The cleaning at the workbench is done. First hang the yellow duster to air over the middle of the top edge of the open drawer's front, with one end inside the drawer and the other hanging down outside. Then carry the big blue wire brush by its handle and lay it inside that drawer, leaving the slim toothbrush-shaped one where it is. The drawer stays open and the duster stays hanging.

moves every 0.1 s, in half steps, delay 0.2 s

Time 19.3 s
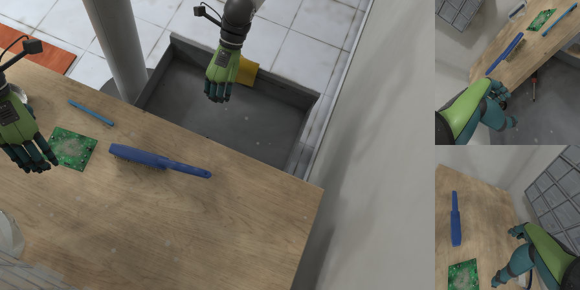C569 R416688320499600500549501413096t515488623i521606624m504606625r487607622l472604602e332672372 L513724374512599496544498590043t515482625i521424625m504424625r488424622l472422609e557699472

L452480424496496495500e455556389
L449480415496494495500
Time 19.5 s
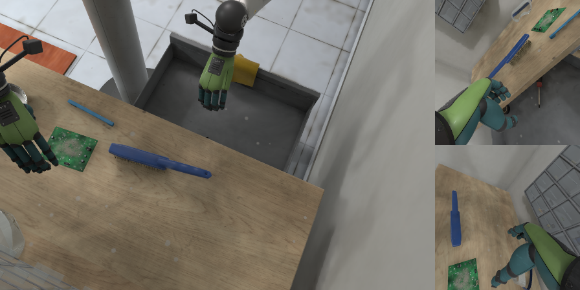C569 R416688320499600500549501413096t515488623i521606624m504606625r487607622l472604602e332672372 L509722367513599496542499591043t515482625i521424625m504424625r488424622l472422609e557700461

L446482409495492493500
L444486408495492493500
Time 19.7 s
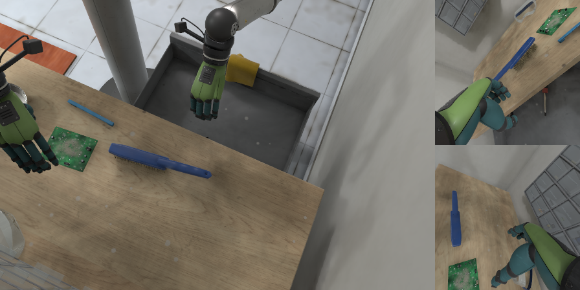C569 R416688320499600500549501413096t515488623i521606624m504606625r487607622l472604602e332672372 L504720358515599495541499591043t515482625i521424625m504424625r488424622l472422609e552706449

L444494408496494495500
L446502409496494495500
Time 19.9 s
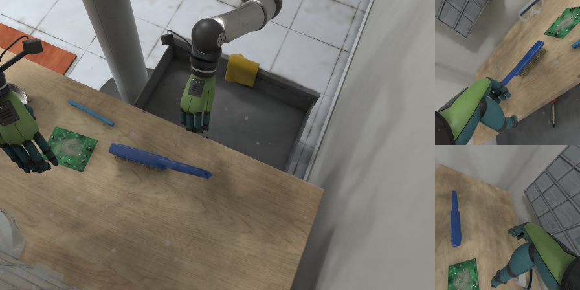C569 R416688320499600500549501413096t515488623i521606624m504606625r487607622l472604602e332672372 L499718348517598494538499593043t515482625i521424625m504424625r488424622l472422609e546710436

L452506418496494495500
L457506431496494495500
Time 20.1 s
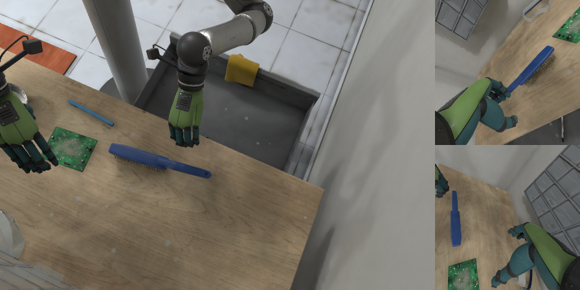C569 R416688320499600500549501413096t515488623i521606624m504606625r487607622l472604602e332672372 L493718338519598494535499594043t515482625i521424625m504424625r488424622l472422609e540711424

L467506444497496497500
L477506458497498497500
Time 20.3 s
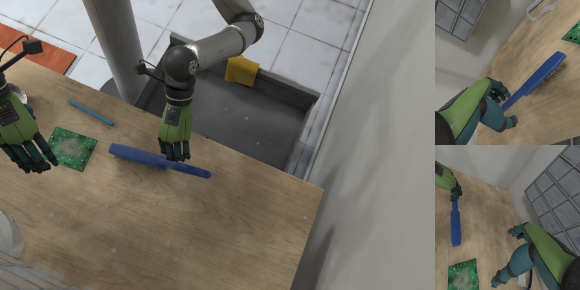C569 R416688320499600500549501413096t515488623i521606624m504606625r487607622l472604602e332672372 L488719329521598493533499594043t515482625i521424625m504424625r488424622l472422609e533711416

L487504479
L495502493
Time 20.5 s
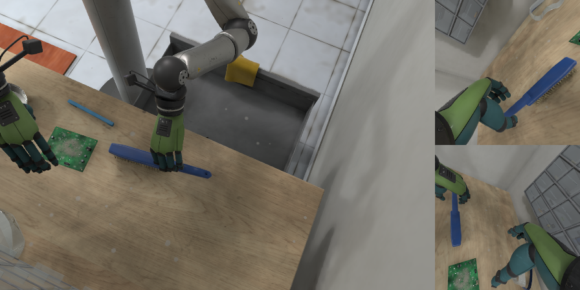C569 R416688320499600500549501413096t515488623i521606624m504606625r487607622l472604602e332672372 L485719324522597493532500595043t515482625i521424625m504424625r488424622l472422609e528711410

hold
hold
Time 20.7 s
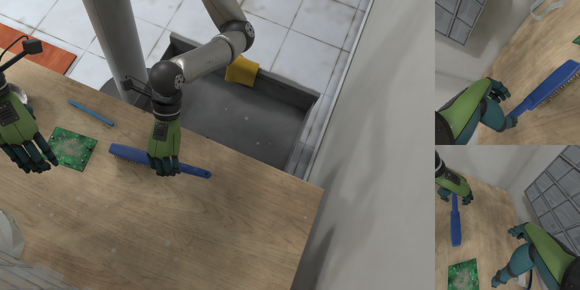C569 R416688320499600500549501413096t515488623i521606624m504606625r487607622l472604602e331672372 L483719322523597492532500595043t515482625i521424625m504424625r488424622l472422609e526711408

L503516501
L504532499
L506544498
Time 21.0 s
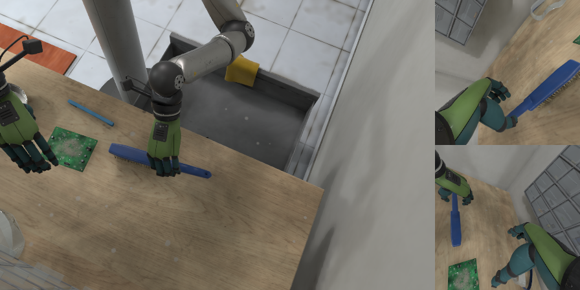C569 R416688320499600500549501413096t515488623i521606624m504606625r487607622l472604602e331672372 L483720322523597492532500595043t515482625i521424625m504424625r488424622l472422609e526711408

L506546498
L504542499
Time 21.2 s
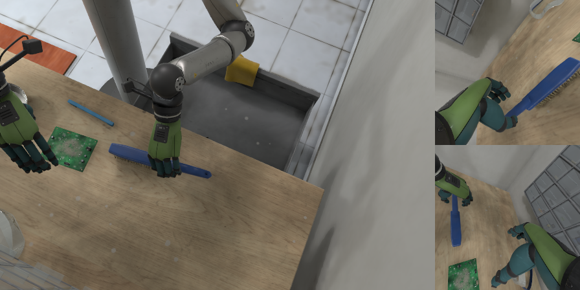C569 R416688320499600500549501413096t515488623i521606624m504606625r487607622l472604602e331672372 L484723322523597492532500595043t515482625i521424625m504424625r488424622l472422609e526712410

L502534499
L502518499
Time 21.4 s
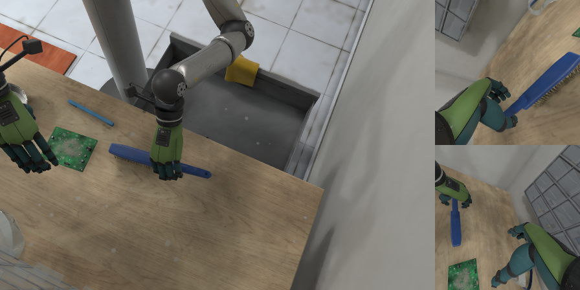C569 R416688320499600500549501413096t515488623i521606624m504606625r487607622l472604602e331672372 L484728321523597492532500595043t515482625i521424625m504424625r488424622l472422609e526714412

hold
L500500500
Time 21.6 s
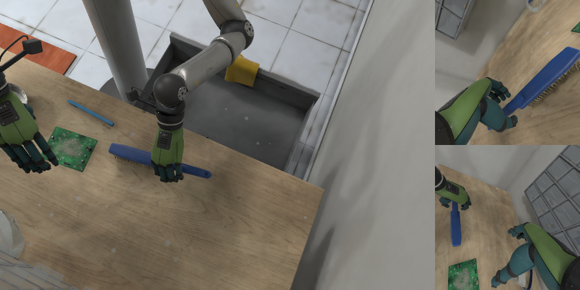C569 R416688320499600500549501413096t515488623i521606624m504606625r487607622l472604602e331672372 L485732321523597492532500595043t515482625i521424625m504424625r488424622l472422609e526715413

hold
Lt500497500i500502500m500502500r500503500l500502500
